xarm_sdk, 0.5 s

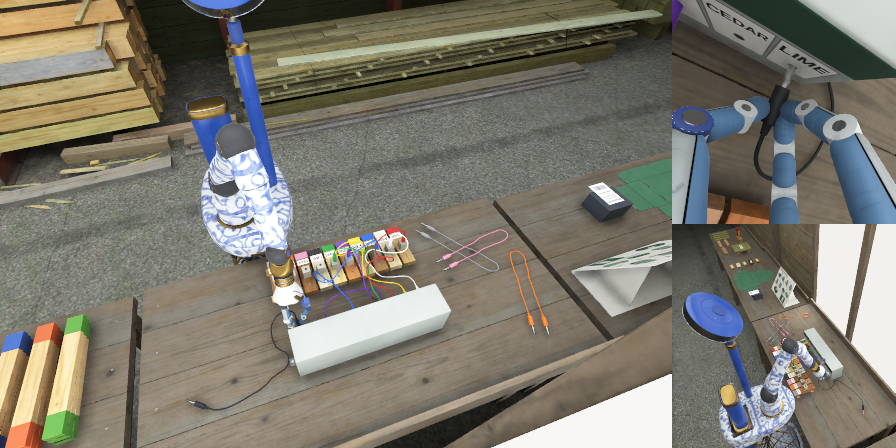R 524 98 63, 48 -4 -88, -3 -100 3, 5, tips 0 -22 146, 8 1 147, -2 2 145. Base. Camera 1000 113 1092, -61 18 -77, 31 95 -3
arm.set_servo_cartesian([523.7, 97.9, 62.5, 178.1, -28.8, -0.9])
arm.set_gripper_position(32)
arm.move_thumb(0.0, -21.9, 145.5)
arm.move_index(7.5, 0.7, 147.4)
arm.move_middle(-2.1, 1.6, 145.4)
base.move(0.0, 0.0, 0.0)

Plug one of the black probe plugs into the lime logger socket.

arm.set_servo_cartesian([545.0, 96.6, 63.1, 178.1, -28.9, -0.9])
arm.set_gripper_position(220)
arm.move_thumb(0.0, 7.8, 127.9)
arm.move_index(-31.7, -18.5, 107.6)
arm.move_middle(32.0, -18.2, 109.0)
base.move(-0.4, 0.0, 0.0)
